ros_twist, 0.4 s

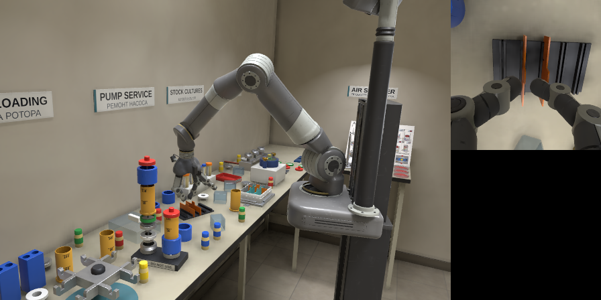R 586 -92 87, 3 -14 -99, -59 -80 9, 9, tips 0 -17 175, 30 123 159, 0 15 178, -30 123 159. Base. Camera 139 1222 595, 21 -95 -22, -97 -22 3

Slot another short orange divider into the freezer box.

twist: {linear: {x: -0.001, y: -0.001, z: -0.065}, angular: {x: 0.00, y: 0.00, z: 0.00}}
gripper: {position: 0.009}
thumb: {thumb_x: 0.000, thumb_y: 0.000, thumb_z: 0.000}
index: {index_x: 0.000, index_y: 0.000, index_z: 0.000}
middle: {middle_x: 0.000, middle_y: 0.000, middle_z: 0.000}
ring: {ring_x: 0.000, ring_y: 0.000, ring_z: 0.000}
cmd_vel: {linear: {x: 0.000, y: 0.000}, angular: {z: 0.000}}
